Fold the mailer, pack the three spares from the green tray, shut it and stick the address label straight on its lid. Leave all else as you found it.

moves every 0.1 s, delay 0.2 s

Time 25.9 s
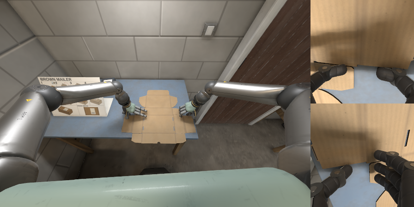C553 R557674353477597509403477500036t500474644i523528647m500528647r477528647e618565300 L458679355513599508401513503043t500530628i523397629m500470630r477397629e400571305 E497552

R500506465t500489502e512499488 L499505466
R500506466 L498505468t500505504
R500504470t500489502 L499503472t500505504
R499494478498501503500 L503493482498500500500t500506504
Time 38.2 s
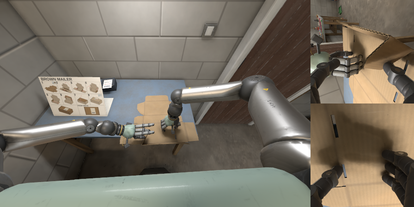C553 R526675329499600502400499496070t500458645i523540647m500546647r477541646e591569318 L483659310586550504450587498072t500545644i523397629m500455647r477398630e369582270 E497552

Rm500497499 L489507517499500514500t500492489m500508490
Rm500496499 L493509523499500517500t500490486m500510486
L493510523499500518500t500492491m500505495e512490526
Ri500512501m500498500 L491509524499500518500t500493499i500502501m500509500r500501500
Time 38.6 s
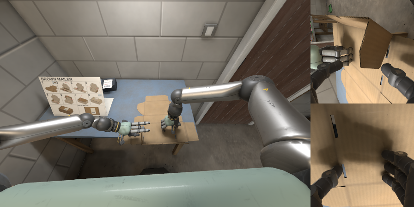C553 R526675329499600502400499496067t500458645i523540647m500543646r477541646e591569318 L478662316577563503437578497056t500537636i523397629m500464637r477398630e369579273 E497552

Ri500513501 L491509523499500518500t500506506i500501500m500500499r500499499
L491510523499500518500t500504502i500500499m500502495
L492510522499501518500t500503497
Rt500499500i500513502 L492509522499500518500t500497495m500501497
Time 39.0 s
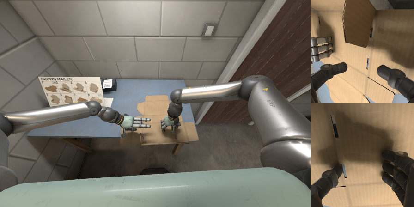C553 R526675329500600502400500496065t500458645i523540646m500541646r477541646e591569318 L473667327556583502417556496049t500536634i523399630m500469633r477400631e376575285 E497552

L492509523500500518500t500491496i500500501m500511496r500499499
L492510524500500519500t500499498i500499500m500500499r500498498
Ri500514502 L492510524499500518500t500499500m500503499
Rm500500501 L492511522499500517500t500501499m500495501r500497497e536492528
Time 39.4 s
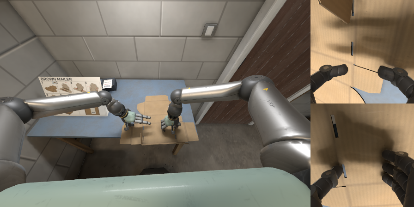C553 R526675329499600502400499496066t500458645i523540646m500541646r477541646e591569318 L469671336535594502406535496039t500531629i523397629m500475629r477400632e387572297 E497552

L493512519500500516500
Rt500499501 L496513512500500510500r500496497
Rm500499501 L499514505500500504500
Ri500514502 L502509501500500501500r500497497
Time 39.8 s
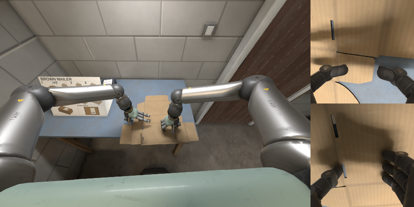C553 R525675329499600502400499496066t500458644i523541646m500542647r477541646e591569317 L465677343515599500401515496044t500532629i523398630m500470630r477399630e400570306 E497552

L506503500r500499499
Ri500515502 L509501500t500501501
L509501501
Rt500498502 L506501501
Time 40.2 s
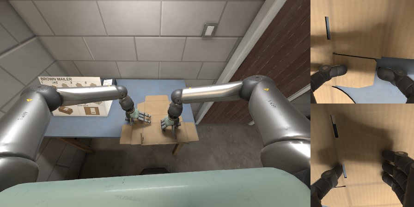C553 R526675329498600502400499496065t500458644i523540646m500541647r477541646e591569317 L467678344514599501401514496045t500532628i523398630m500470630r477397629e403572307 E497552

Ri500516502
Lt500498501
hold
L503501500t500497501
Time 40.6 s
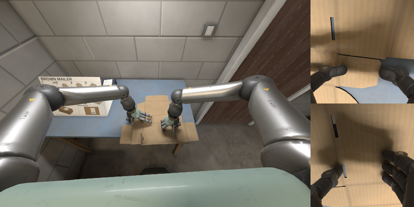C553 R526674329499600502400499496065t500458645i523540647m500541647r477541646e591569318 L468678344513599501401513496047t500534629i523398630m500470630r477397629e404572308 E497552

R502517499i500517501 L503496500
R502518499 L503490499
Rm500499500 L505485499t500496499
Ri500518501 L507484499t500495499
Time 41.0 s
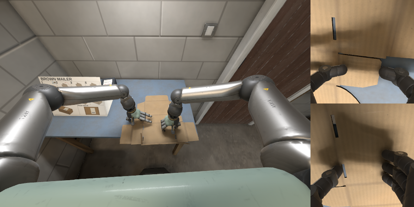C553 R526674329499600502400499496065t500458645i523540647m500541647r477541646e591569318 L469675343514599501401514496047t500535630i523398630m500470630r477397629e403571308 E497552

Rm500500499 L509485500
L511485500t500494498
Rt500497500 L511487501t500498499
Ri500518501 L511488501t500501499
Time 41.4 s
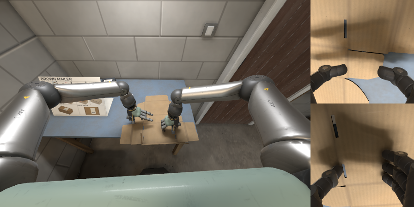C553 R526674329499600502400499496064t500458645i523541647m500541646r477541646e591569318 L471670343514599501401514496044t500531629i523398630m500470630r477397629e403568308 E497552

L512489501t500502500
L511490501
Rt500496501 L500490501
L486493500
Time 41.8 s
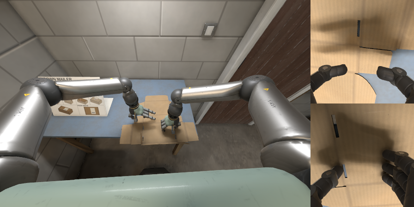C553 R526675329499600501400499496064t500459644i523541646m500541646r477541646e591569317 L476665343514599501401514496044t500531629i523398630m500470630r477397629e406566310 E497552

Rt500495501 L474510499e485500493
L470529499
L478537499
Rt500495501i500518501 L491533500
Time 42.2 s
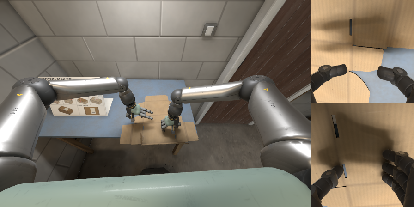C553 R526675329499600502400499496064t500458644i523541646m500541646r477541646e591569318 L467669343514599501401514496044t500532629i523398630m500470630r477397629e400566307 E497552

Rt500495502 L499518501
L501506500
Rt500494502
hold
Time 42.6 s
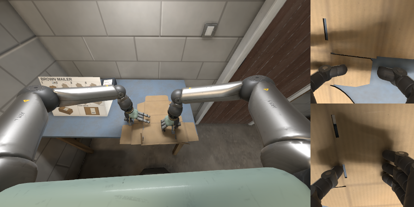C553 R526675329499600502400499496065t500458645i523541646m500541646r477541646e591569317 L465678343514599501401514496044t500532629i523398630m500470630r477397629e400571306 E497552

hold
Ri500519501
L501500502
L501501503
Rt500493501
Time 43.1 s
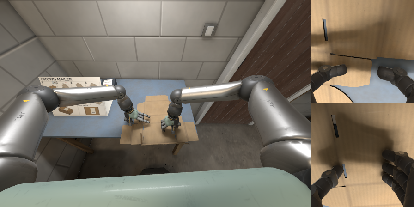C553 R526675329499600502400499496065t500458645i523541646m500541646r477541646e591569318 L465678343514599501401514496044t500532629i523398630m500470630r477397629e400571306 E497552

L501501501
hold
Ri500520501
L501501501
L502504501
Rt500492501 L503506502
